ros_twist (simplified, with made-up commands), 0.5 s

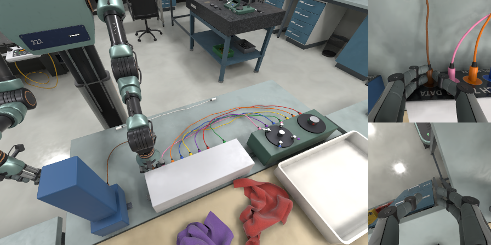R 498 -255 959, 0 0 -100, 35 94 0, 28, tips 0 -23 145, 12 22 146, -12 22 146. L 618 192 910, -3 0 -100, 12 99 0, 6, tips 0 12 145, 12 -10 146, -12 -10 146. Base. Camera 958 215 1571, -61 23 -76, 38 92 -3

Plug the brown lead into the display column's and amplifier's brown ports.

right_twist: {linear: {x: 0.003, y: 0.000, z: -0.001}, angular: {x: 0.00, y: 0.00, z: 0.00}}
right_gripper: {position: 0.028}
right_thumb: {thumb_x: 0.000, thumb_y: 0.000, thumb_z: 0.000}
right_index: {index_x: 0.000, index_y: 0.000, index_z: 0.000}
right_middle: {middle_x: 0.000, middle_y: 0.000, middle_z: 0.000}
left_twist: {linear: {x: -0.028, y: 0.001, z: -0.006}, angular: {x: 0.00, y: 0.00, z: 0.00}}
left_gripper: {position: 0.000}
left_thumb: {thumb_x: 0.000, thumb_y: 0.000, thumb_z: 0.000}
left_index: {index_x: 0.000, index_y: 0.000, index_z: 0.000}
left_middle: {middle_x: 0.000, middle_y: 0.000, middle_z: 0.000}
cmd_vel: {linear: {x: 0.001, y: 0.000}, angular: {z: -0.002}}
